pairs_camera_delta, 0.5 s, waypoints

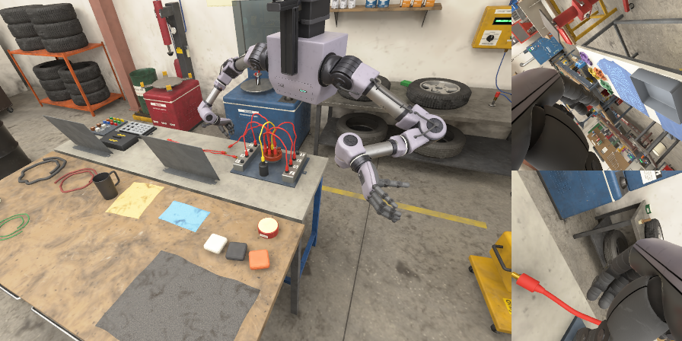R -169 -238 1777, 53 78 35, 33 -56 76, 30, tips 15 24 124, 23 70 125, 5 69 125, -11 40 66, -27 37 59. L 415 87 771, 86 39 -33, 50 -76 41, 96, tips 15 12 123, 26 -105 124, 5 -106 125, -16 -106 122, -40 -102 103. Base. Camera 1019, -8 -79 -61

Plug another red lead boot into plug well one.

R: position x=-2 y=-3 z=+36 rotation rx=+5.3 ry=-11.4 rz=-4.5 thumb thumb_x=+0 thumb_y=+1 thumb_z=+0 index index_x=+0 index_y=-1 index_z=-1 ring ring_x=+0 ring_y=+0 ring_z=+0 little little_x=+0 little_y=+0 little_z=+0 | L: position x=+0 y=+0 z=+0 | base forward=+0 left=+0 turn_left=+0.0
